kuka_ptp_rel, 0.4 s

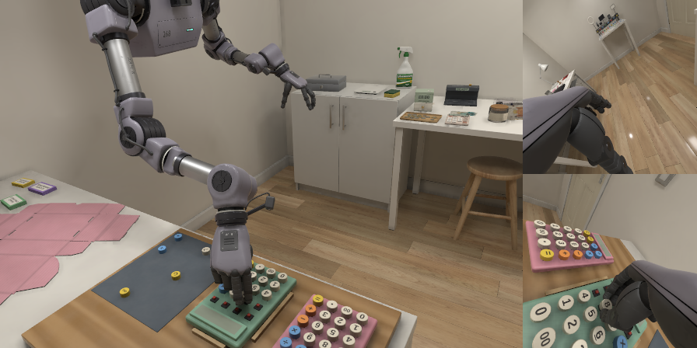R joints 14 17 65 -18 -63 69, 504 -513 63, 0 0 -100, 42 -91 0, 14, tips 15 32 124, 22 62 126, 5 60 124, -12 42 56, -28 39 51. L joints -40 50 136 13 -55 42, 325 366 202, 0 0 -100, -100 0 0, 96, tips 15 12 123, 26 -105 124, 5 -106 125, -16 -106 122, -40 -102 103. Torso joints 692. Base. Camera 800 -1012 588, -39 82 -42, 91 40 -8

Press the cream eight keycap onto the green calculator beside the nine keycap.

R: PTP_REL {A1 0.45, A2 -0.33, A3 -1.61, A4 -0.78, A5 0.48, A6 1.09}
R: GRIP(0.0)
L: PTP_REL {A1 -0.08, A2 0.04, A3 0.01, A4 -0.04, A5 0.04, A6 0.07}
